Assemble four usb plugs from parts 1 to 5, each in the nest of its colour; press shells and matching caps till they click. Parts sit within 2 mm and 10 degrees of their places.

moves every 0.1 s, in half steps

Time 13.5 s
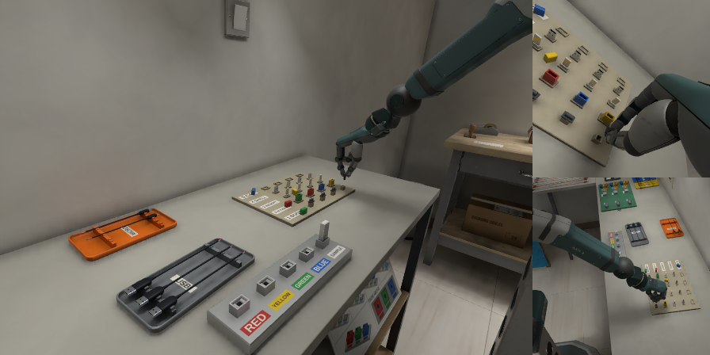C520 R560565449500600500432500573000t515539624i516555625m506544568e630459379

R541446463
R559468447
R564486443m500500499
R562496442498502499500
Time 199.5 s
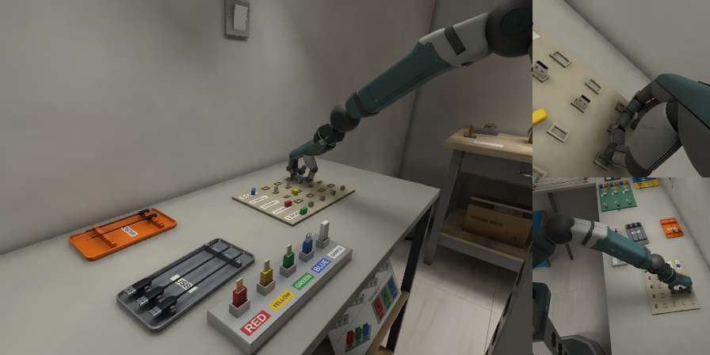C520 R529579459500600500430500571000t518534606i519553608m506544574e604479389

Rt500504498i500497498m500500497
hold
Rt501503499m500500497
Rm500500497
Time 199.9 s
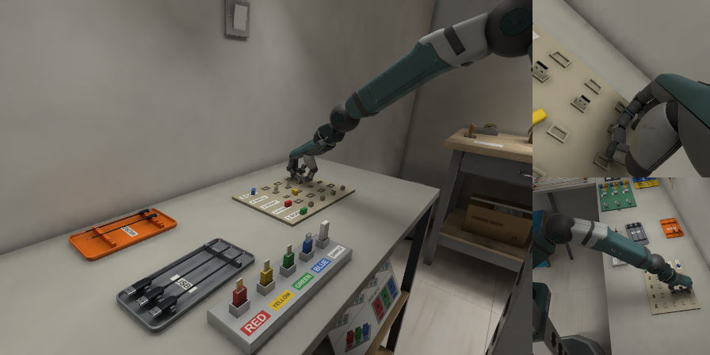C520 R529579459500600500430500571000t518536606i519553608m507544571e604479389

R500498500i501497498m500500497
Rt500503499m500500497
R500496500i501496498m500500497
R502492501m500500497
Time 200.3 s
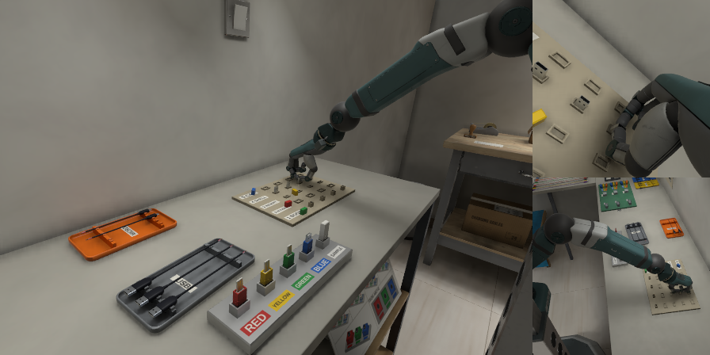C520 R529579459500600500430500571000t518537606i519553608m507544567e604479389

R502476501m500500497
R501456498m500501498
R507438492501500503500
R521424481
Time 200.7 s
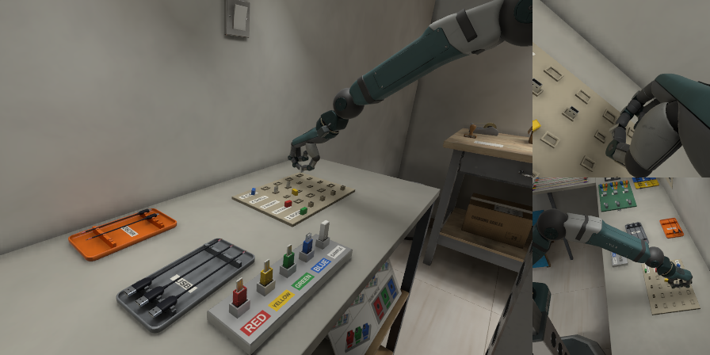C520 R530568458499600501430499571000t518537606i520552608m507545564e607475386

R541432463501500503500
R560458443503500503500
R572482432503502503500
R577494430501502503500
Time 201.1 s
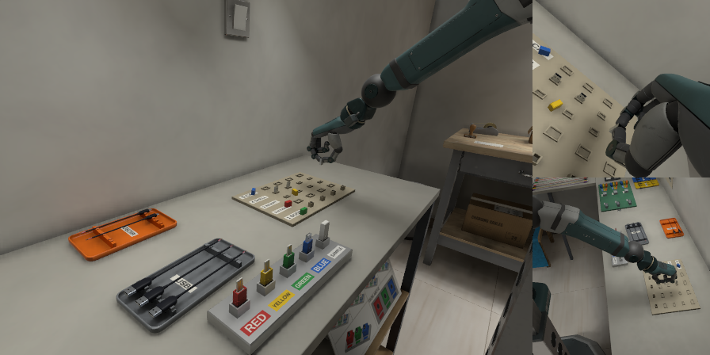C520 R543560446497600503430495572000t518537606i520552608m507545564e618462375

R577500428501502503500
R577502428503502503500
R577502430
R574500431502500501500
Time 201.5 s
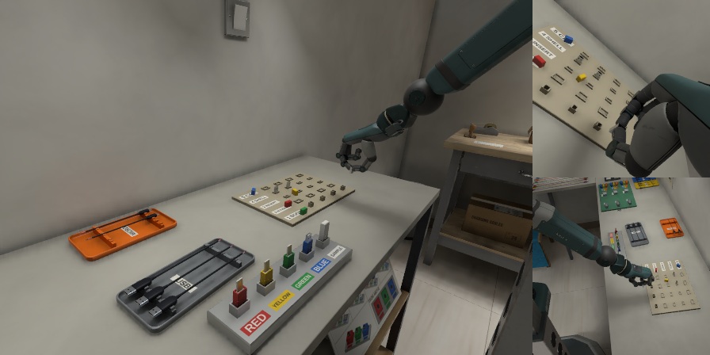C520 R560560431494600505431492572000t518537606i520552608m507545564e630453363

R566500437501502503500
R554502448501502503500
R536502467
R516500488
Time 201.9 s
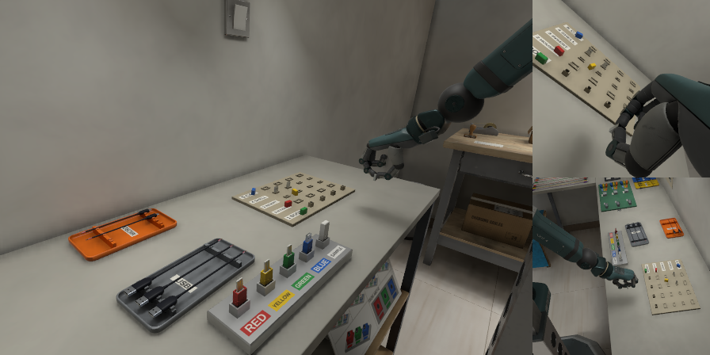C520 R570560421492599507432490573000t518537606i520552608m507545564e639449354

hold
R500500500
hold
B503500500
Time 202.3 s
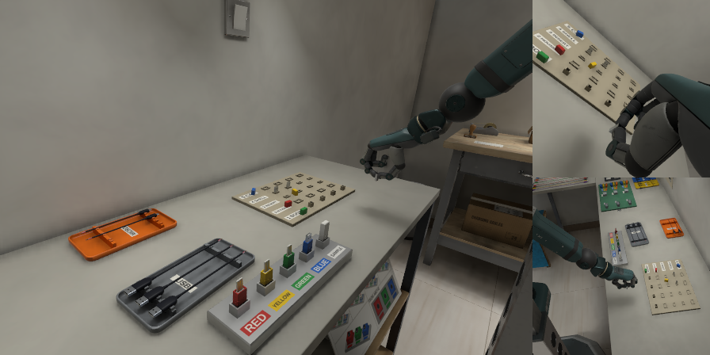C520 R570561421493600506432490573000t518537606i520552608m507545564e639449354

B510500501
B521500502
B533500504
B543500505
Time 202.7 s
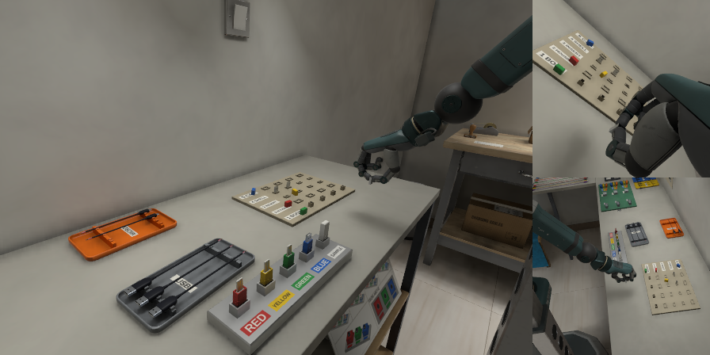C520 R562560413493600506432491572000t518537606i520552608m507545564e634449348

B551500506
B558500507
B563501508
B566501508
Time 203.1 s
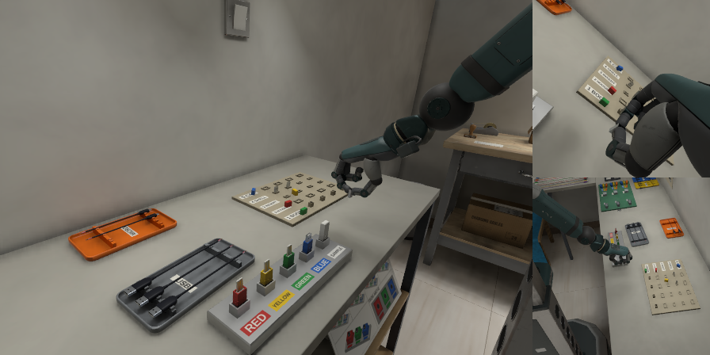C520 R544561391493600506430491571000t518537606i520552608m507545564e618449329

B567501507
B566500506
B563500506
B558500506
